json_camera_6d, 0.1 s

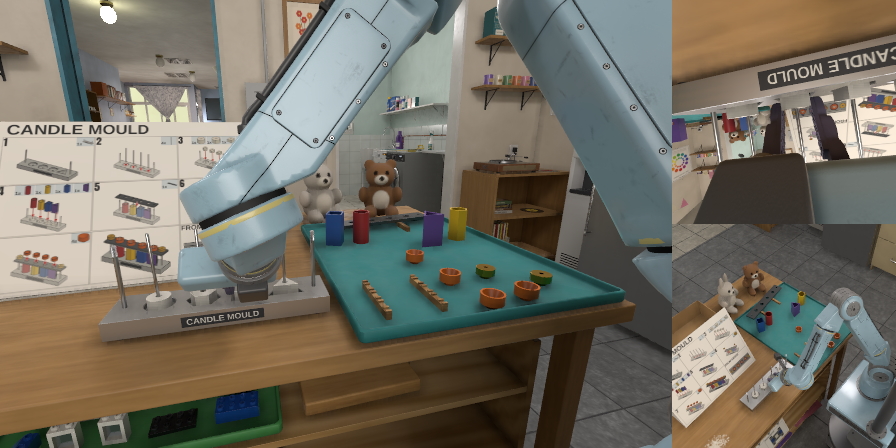R -110 81 443, -17 49 85, -97 7 -23, 26. Base. Camera 232, -1 -97 -25
{"arm": {"position": [-0.110, 0.081, 0.443], "rotation": [0.174, 0.868, -0.465, -0.970, 0.071, -0.231], "gripper": 0.026}, "base": [0.000, 0.000, 0.000]}

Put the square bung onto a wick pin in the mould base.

{"arm": {"position": [-0.110, 0.081, 0.444], "rotation": [0.173, 0.868, -0.465, -0.971, 0.071, -0.230], "gripper": 0.036}, "base": [0.000, 0.000, 0.000]}
